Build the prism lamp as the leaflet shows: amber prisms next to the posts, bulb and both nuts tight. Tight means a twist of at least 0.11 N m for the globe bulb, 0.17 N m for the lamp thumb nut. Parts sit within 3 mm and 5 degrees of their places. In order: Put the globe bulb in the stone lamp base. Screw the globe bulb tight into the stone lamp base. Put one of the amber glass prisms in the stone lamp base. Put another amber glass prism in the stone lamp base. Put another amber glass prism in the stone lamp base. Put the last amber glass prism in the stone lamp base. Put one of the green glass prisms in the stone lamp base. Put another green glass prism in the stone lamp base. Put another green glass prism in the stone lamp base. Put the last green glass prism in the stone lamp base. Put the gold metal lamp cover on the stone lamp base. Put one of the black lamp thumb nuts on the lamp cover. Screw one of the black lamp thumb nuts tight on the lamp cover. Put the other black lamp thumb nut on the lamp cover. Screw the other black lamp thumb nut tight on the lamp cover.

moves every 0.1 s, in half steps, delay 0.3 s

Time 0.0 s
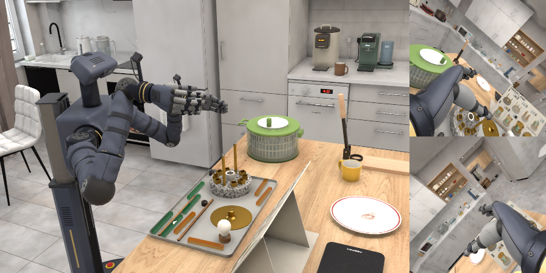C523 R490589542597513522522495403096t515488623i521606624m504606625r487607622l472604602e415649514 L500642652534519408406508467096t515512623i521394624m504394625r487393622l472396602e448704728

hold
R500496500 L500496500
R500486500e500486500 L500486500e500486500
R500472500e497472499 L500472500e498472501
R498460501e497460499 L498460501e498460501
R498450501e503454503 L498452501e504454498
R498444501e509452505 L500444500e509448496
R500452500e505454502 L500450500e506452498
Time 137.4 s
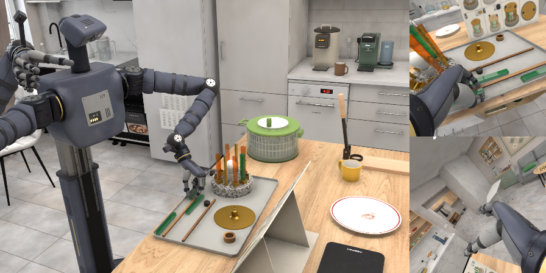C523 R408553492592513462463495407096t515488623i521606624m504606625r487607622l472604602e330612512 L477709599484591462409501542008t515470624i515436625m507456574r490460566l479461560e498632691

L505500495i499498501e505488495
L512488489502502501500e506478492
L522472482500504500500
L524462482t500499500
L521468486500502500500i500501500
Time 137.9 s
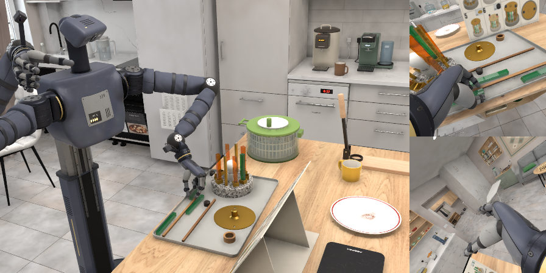C523 R408553492592513462463495407096t515488623i521606624m504606625r487607622l472604602e330613512 L478709599483591463409500542011t515472624i515435626m507456574r490460566l479461560e498631690

L516476492
L509486496
hold
hold
hold
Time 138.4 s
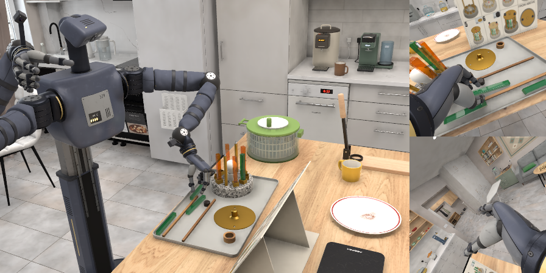C523 R408553492592513462463495407096t515488623i521606624m504606625r487607622l472604602e330612512 L483701595483591463410501544010t515471624i515435626m507456574r490460566l479461560e499625690

L499500502507502496500
L499500504516504492500
L500498506526506487500e506474457
L498498509533506483500
L498498509535506483500
L496498509533506483500
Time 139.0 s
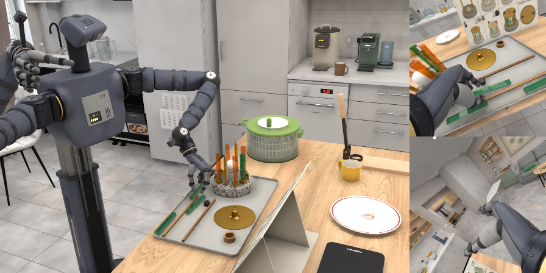C523 R408553492592513462463495407096t515488623i521606624m504606625r487607622l472604602e330612512 L483701596485594469411501545010t515471624i515435626m507456574r490460566l479461560e500623688

L498498509526504487500e500476452
L500500506516502492500
L500500502509500496500
hold
hold
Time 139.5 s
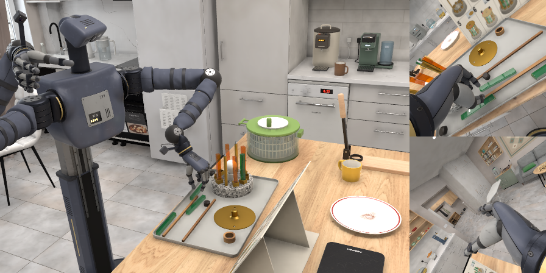C523 R408553491592513462463495407096t515488623i521606624m504606625r487607622l472604602e330613512 L483701599498600496413500549010t515471624i515435626m507456574r490460566l479461560e501616675

hold
hold
L511512493500502500500
L521526486
L522534488
L515534492
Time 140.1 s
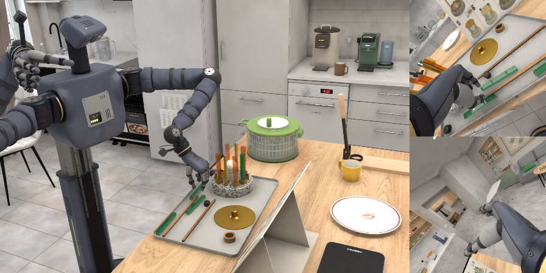C523 R408553492592513462463495407096t515488623i521606624m504606625r487607622l472604602e331613512 L483701599500600500413500549010t515471624i515435626m507456574r490460566l479461560e500615672

L505530497
L501522498498500499500
L498512500
hold
hold
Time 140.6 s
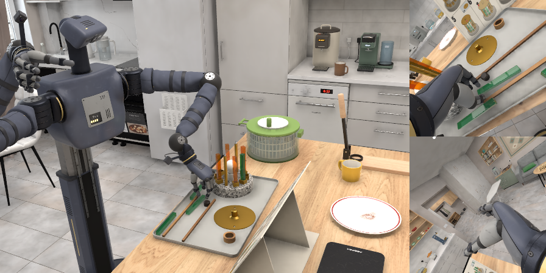C523 R408553491592513462463495407096t515488623i521606624m504606625r487607622l472604602e331613512 L487709597500600501413499550010t515471624i515435626m507456574r490460566l479461560e500620670

Lt500497501i501507500
hold
Li501508499
Lt500494499i501508499
Lt501495498i501506498r500500499l500500499
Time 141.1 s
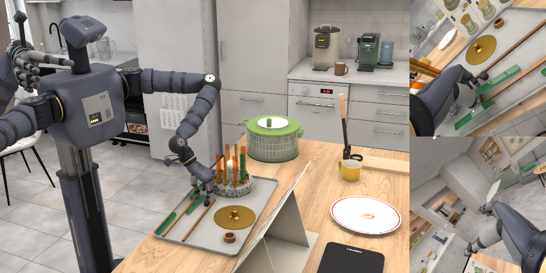C523 R408553491592513462463495407096t515488623i521606624m504606625r487607622l472604602e331613512 L487710597500600499414501550007t515469624i515437626m507456574r490460566l479461560e500621670

Lt501493498i501507498m500500497r500500497l500500498
L500492500t501494498l500500497
L500472500m500500497r500500497e500478502
L502448500m500500497r500500497l500500498e502464508
L500436500496500501500m500500497l500500498e504458517
L500432502495500503500
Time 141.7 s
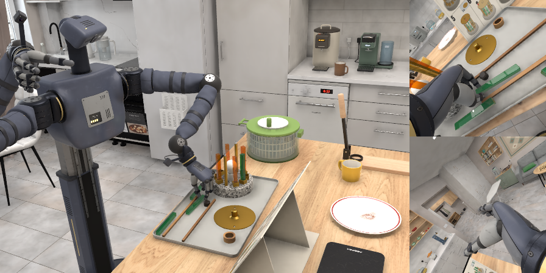C523 R408553491592513462463495407096t515488623i521606624m504606625r487607622l472604602e331613512 L487710597500600500414500550003t515467625i516441626m507456572r490460564l479460558e500621671

L503424503491500506500m500500498r500499498l501499498
L503430503486500510500
L501444506480500511500
L501460506478500512500e496490559
L503474505478500512500
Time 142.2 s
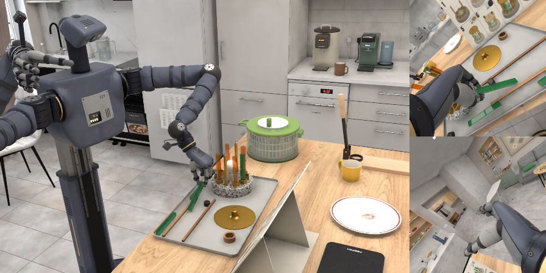C523 R408553491592513462463495407096t515488623i521606624m504606625r487607622l472604602e330613512 L487693597498600496413500550003t515467624i516441626m507456568r490460561l478460555e501611677

L511472510482500511500
L521456517489500507500
L529440524
L532436527
L527442526e483470548
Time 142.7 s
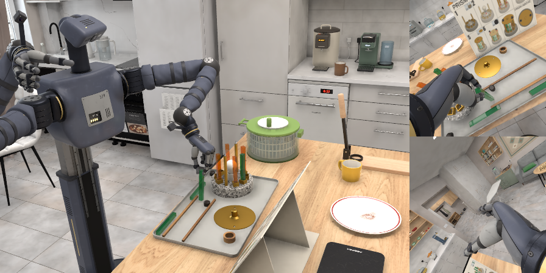C523 R408553491592513462463495407096t515488623i521606624m504606625r487607622l472604602e330613512 L488682598488597478413500550002t515467624i516442626m507456568r490459560l479459554e500609692

L521454519
L513470511
hold
hold
hold
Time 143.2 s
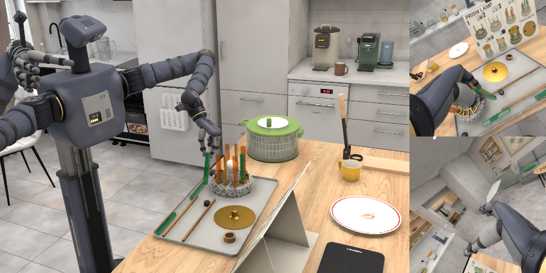C523 R408553492592513462463495407096t515488623i521606624m504606625r487607622l472604602e330613512 L495668604487596476413501550003t515467624i516441626m507456568r490459560l479459554e496603705

hold
hold
L511496485502498500500t501490497i502510497r500499499
L523494467504494499500t501486496i502514495m500500498r500499498l500500499
L538492447505492497500m500500497l500499498
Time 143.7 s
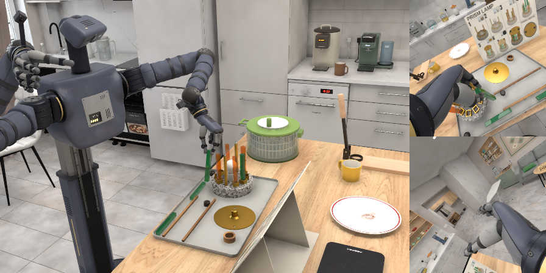C523 R408553491592513462463495407096t515488623i521606624m504606625r487607622l472604602e330613512 L496666604487596476413500550003t515467624i516441626m507456568r490459560l479459554e495602706

L550490438509488494500t501486496i502514495r500499498
L568490442511484493500m500500497r499499498l500499498e510476419
L581490455511484493500e505478431
L592492481511484493500
L595496507513484493500
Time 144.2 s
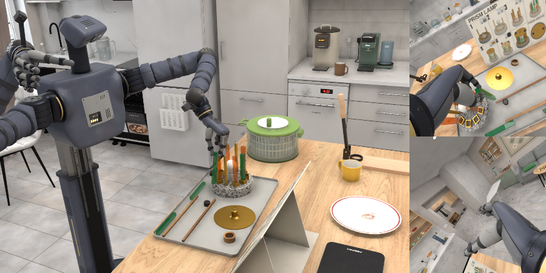C523 R408553492592513462462495407096t515488623i521606624m504606625r487607622l472604602e330613512 L503665595490597480411500545003t515467624i516442626m507456565r490458558l479459552e498600694

L591498533511482493500
L583498551511482495500e499498513
L563498571513484495500e497494528
L541498580513484495500e494494543
L520500586511484495500e492498551
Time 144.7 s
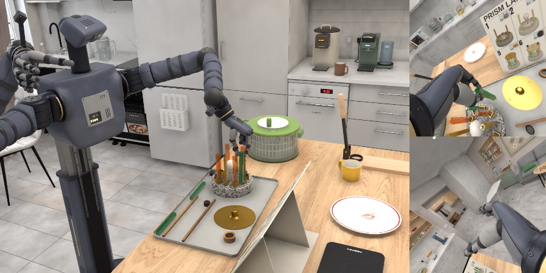C523 R408553491592513462463495407096t515488623i521606624m504606625r487607622l472604602e330613512 L529663593498600490404501529003t515467624i516442626m507456563r490458557l478458551e499597685

L507498579509488496500
L501498560507492496500
L498500540506494499500
L499500519
hold
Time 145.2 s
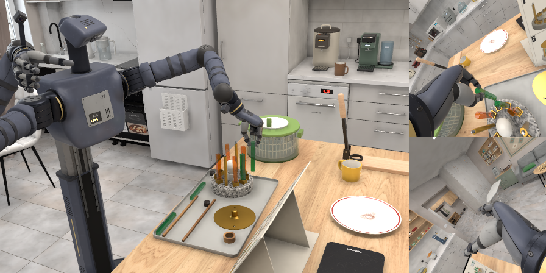C523 R408553492592513462463495407096t515488623i521606624m504606625r487607622l472604602e330613512 L538663613503600500402503517003t515467624i516442626m507456563r490458557l478458551e497597695

hold
hold
hold
L484508494496498501500
L470516489494496500500
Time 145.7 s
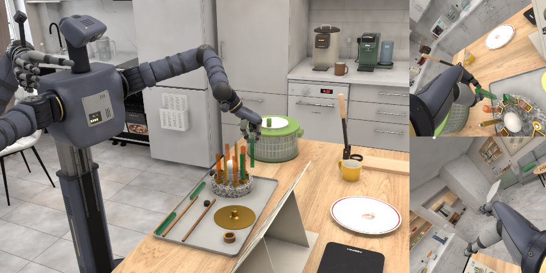C523 R408553491592513462463495407096t515488623i521606624m504606625r487607622l472604602e330613512 L538663618503600502401503515003t515467624i516442626m507456563r490458556l478458551e497597699

L464522487494496500500
L468522487494498500500
L482520492
L496518499498500500500
L500518502
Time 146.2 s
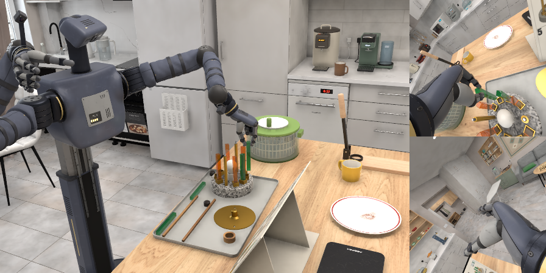C523 R408553492592513462463495407096t515488623i521606624m504606625r487607622l472604602e330613512 L533666616503600499401504513003t515467624i516442626m507456563r490458556l478458551e497598698

L500518502e501500496
L500518500
L500516498
L498512500
hold
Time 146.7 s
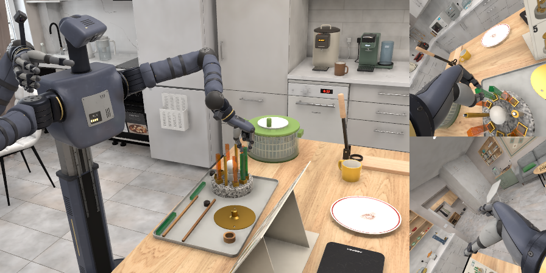C523 R408553492592513462463495407096t515488623i521606624m504606625r487607622l472604602e330613512 L530672615503600497401504512003t515467624i516442626m507456563r490458556l478458551e498600697

hold
hold
hold
Lt502490497i502510497m500499500r500499499
Lt501496499i501504499r500500499
Lt500501500i500499500m500501500r500501500
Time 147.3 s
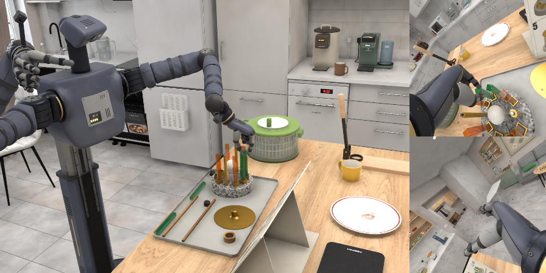C523 R408553491592513462463495407096t515488623i521606624m504606625r487607622l472604602e330613512 L530674615503600497401504512003t515467624i516442626m507455563r490457556l478458551e498601696

Lt499502500i499498500m500501500r500500501
Lt500503500i499497500
Lt500504500i499496500
Lt500505500i499494499m500500505r500502503l501502502
Lt500502500i500496499m500500504r500503504l500501503
Lm499500508r500502506l501502506
Lr500500505
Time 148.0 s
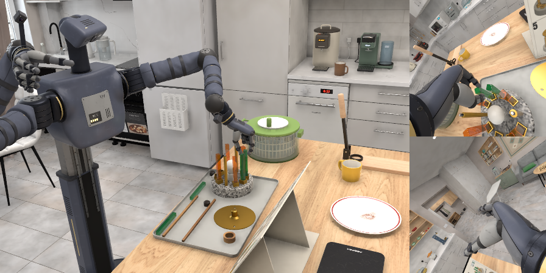C523 R408553491592513462463495407096t515488623i521606624m504606625r487607622l472604602e330613512 L530674615503600497401504512009t515471625i515437626m507456563r490458557l478458551e498601696

L500496500m499500505l500500503
L500480500i500501500r500500502l500500502
L498462499m500500502r500500502l500500502
L482444494496504501500m500500502
L459436486490508502500
